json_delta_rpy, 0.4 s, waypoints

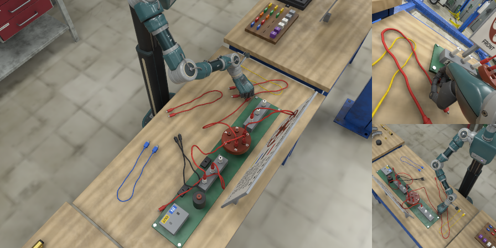R 492 3 808, 2 6 -100, 94 -33 0, 0, tips 18 41 106, 20 52 108, 6 43 71, -10 40 63, -21 39 57. Base. Camera 782 -1017 2181, -30 44 -85, 87 49 -5

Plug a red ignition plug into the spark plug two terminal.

{"arm": {"position": {"x": -2.9, "y": -7.3, "z": 17.9}, "rotation": {"roll": 0.7, "pitch": -0.2, "yaw": -0.5}, "grip": 0.07, "thumb": {"thumb_x": -0.3, "thumb_y": -11.5, "thumb_z": 0.2}, "index": {"index_x": -2.9, "index_y": 13.5, "index_z": 0.0}, "middle": {"middle_x": 0.1, "middle_y": -0.1, "middle_z": 1.5}, "ring": {"ring_x": 0.0, "ring_y": 0.0, "ring_z": 1.6}, "little": {"little_x": 0.1, "little_y": 0.0, "little_z": 0.6}}, "base": {"forward": 0.1, "left": 0.1, "turn_left": 0.0}}
